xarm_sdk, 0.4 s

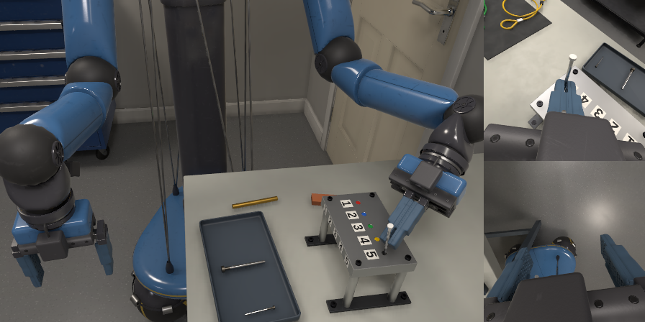R 571 -283 77, 0 0 -100, 0 -100 0, 94. L 662 193 141, 43 -69 -58, -85 -53 0, 2. Camera 1004 -116 595, -77 18 -61, 21 98 1
right.set_servo_cartesian([571.4, -283.4, 77.4, 180.0, 0.0, 0.0])
right.set_gripper_position(850)
left.set_servo_cartesian([662.2, 192.7, 140.8, 179.9, -54.5, -57.6])
left.set_gripper_position(22)

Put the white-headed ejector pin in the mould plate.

right.set_servo_cartesian([571.2, -283.3, 77.5, 180.0, 0.0, 0.0])
left.set_servo_cartesian([661.9, 192.7, 137.4, 179.9, -54.5, -57.6])
left.set_gripper_position(4)
